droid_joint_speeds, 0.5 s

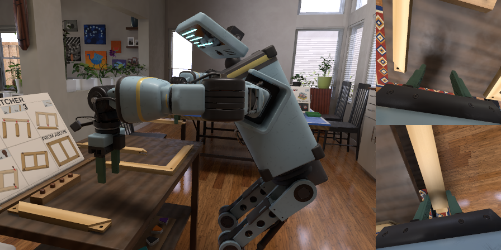R joints 135 66 -105 129 -86 85 -110, 399 -290 904, 1 0 -100, -14 -99 0, 37. L joints 143 76 -116 96 95 -86 11, 476 493 905, 0 0 -100, -15 -99 0, 60. Torso joints 369. Base. Camera 192 1168 1201, 10 -97 -21, -99 -11 3

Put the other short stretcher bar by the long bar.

[0.00, 0.00, 0.00, 0.00, 0.00, 0.00, 0.00, 1.00, -0.14, 0.04, 0.05, -0.69, 0.03, 0.02, -0.74, 0.45, 0.000, 0.000, 0.000, 0.000]
